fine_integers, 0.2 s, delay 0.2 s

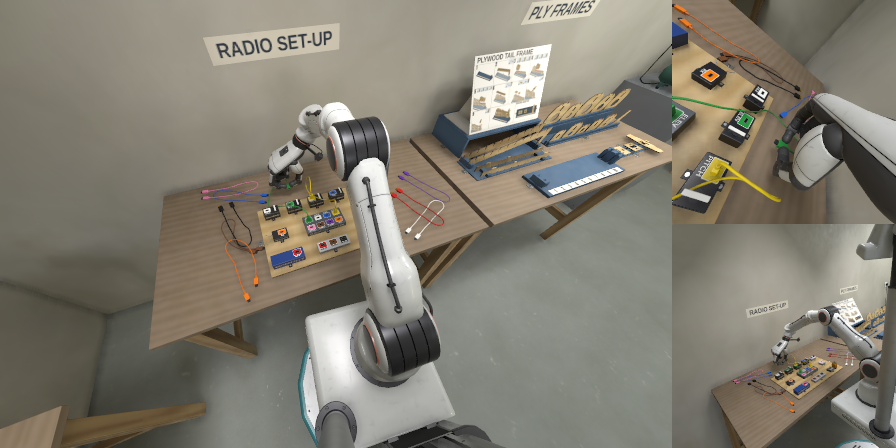R 710 164 48, 4 0 -100, -4 100 0, 0, tips 24 52 154, 26 82 156, 9 64 89, -15 61 79, -31 59 72. Base. Camera 13 139 714, 57 -15 -81, -25 -97 0
70991,16427,4827,-554,31011,-40,0,2447,5178,15391,2574,8179,15556,913,6427,8891,-1457,6080,7938,-3113,5949,7222,0,0,0

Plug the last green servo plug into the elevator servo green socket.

68940,16990,9482,-553,31301,-67,0,2522,5798,15122,2677,7495,15244,914,6430,8880,-1494,6133,7903,-3011,5876,7304,-1,4,-1
